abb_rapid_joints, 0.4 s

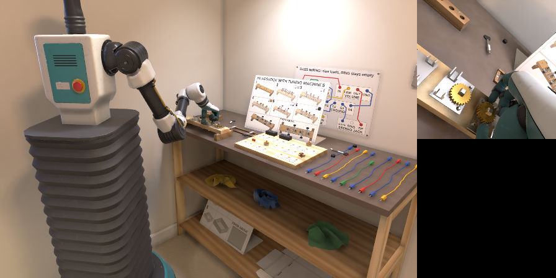R joints 13 18 101 -5 -84 38, 484 -391 51, -1 0 -100, 78 -62 -1, 22, tips 17 21 106, 17 73 108, 6 44 73, -10 40 63, -22 39 57. Torso joints 394. Base. Camera -979 -614 510, 93 15 -35, 15 -99 -2
MoveAbsJ [12.9,18.4,100.8,-4.6,-84.3,38.4], vmax, fine, tool0;
g_MoveTo 22.2;
Set_thumb [16.7,20.9,106.1];
Set_index [16.5,72.8,107.7];
Set_middle [6.4,43.6,72.5];
Set_ring [-10.0,40.0,62.7];
Set_little [-21.6,39.4,57.3];
Set_torso [394.2];
Set_base [0.0,0.0,0.0];

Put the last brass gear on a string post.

MoveAbsJ [14.7,18.7,102.8,-4.2,-87.9,37.6], vmax, fine, tool0;
g_MoveTo 22.7;
Set_thumb [16.7,20.8,106.3];
Set_index [16.8,72.2,107.6];
Set_middle [6.4,43.7,73.9];
Set_ring [-9.9,39.9,65.8];
Set_little [-20.9,38.9,59.5];
Set_base [0.0,0.1,0.0];
